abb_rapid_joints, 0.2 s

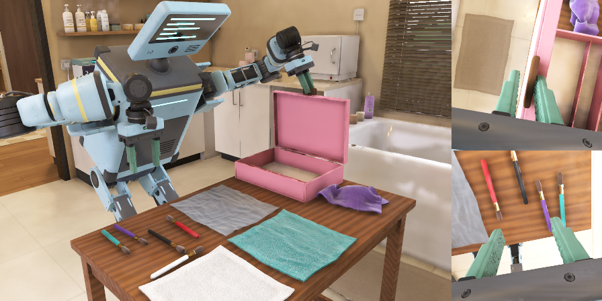R joints 135 60 -86 121 -77 99 -117, 432 -273 940, 0 0 -100, -2 -100 0, 59. L joints 152 81 -86 116 88 -100 30, 464 448 1051, 42 12 -90, -2 -99 -14, 19. Torso joints 316. Base. Camera 1265 -785 1287, -68 66 -31, 70 71 -3
T_ROB_R: MoveAbsJ [135.2,60.5,-85.7,121.2,-76.9,99.4,-116.8], vmax, fine, tool0;
T_ROB_R: g_MoveTo 59.4;
T_ROB_L: MoveAbsJ [152.2,80.6,-86.4,115.6,88.3,-100.4,29.9], vmax, fine, tool0;
T_ROB_L: g_MoveTo 19.4;
Set_torso [315.7];
Set_base [0.0,0.0,0.0];

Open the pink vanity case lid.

T_ROB_L: MoveAbsJ [152.0,81.2,-86.1,114.6,89.0,-100.1,28.8], vmax, fine, tool0;
T_ROB_L: g_MoveTo 19.1;
Set_base [0.1,0.0,0.0];
